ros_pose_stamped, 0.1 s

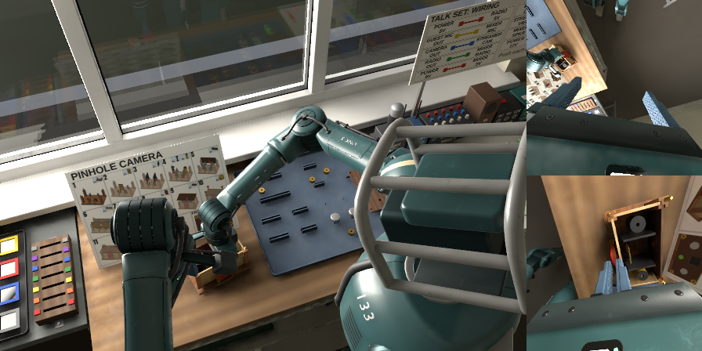R 472 -175 109, 0 0 -100, 74 -68 0, 8. L 391 146 566, 0 0 -100, 0 100 0, 110. Base. Camera 171 393 1226, 19 -60 -77, -96 -28 -2
right_pose: {position: {x: 0.4723, y: -0.1751, z: 0.1093}, orientation: {x: 0.916, y: 0.402, z: 0.000, w: 0.000}}
right_gripper: {position: 0.0081}
left_pose: {position: {x: 0.3907, y: 0.1465, z: 0.5663}, orientation: {x: -0.001, y: 1.000, z: 0.000, w: 0.000}}
left_gripper: {position: 0.1100}
base: {forward: 0.0000, left: 0.0000, turn_left: 0.000}

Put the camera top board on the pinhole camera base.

right_pose: {position: {x: 0.4567, y: -0.1972, z: 0.1190}, orientation: {x: 0.933, y: 0.360, z: 0.001, w: -0.002}}
right_gripper: {position: 0.0460}
left_pose: {position: {x: 0.3903, y: 0.1465, z: 0.5662}, orientation: {x: -0.001, y: 1.000, z: 0.000, w: 0.001}}
base: {forward: 0.0002, left: 0.0000, turn_left: 0.000}
